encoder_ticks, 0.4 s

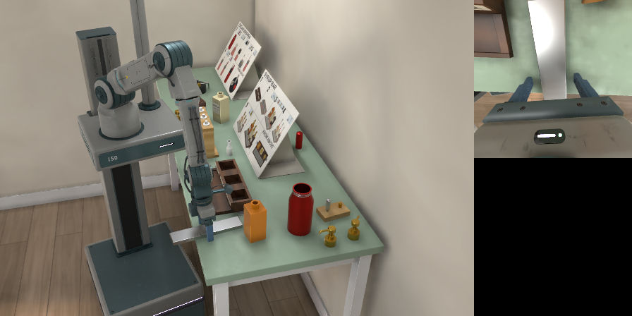R joints -23 53 -8 109 29 19 -94, 511 140 14, 0 4 -100, 100 -9 0, 84. Torso joints 609. Base. Camera 1642 -284 1077, -76 36 -55, 44 90 -1
1787,2655,1953,3293,2376,2261,975,84,609,0,0,2048

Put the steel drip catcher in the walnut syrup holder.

2090,2655,2203,3334,2402,2200,788,84,609,0,0,2048
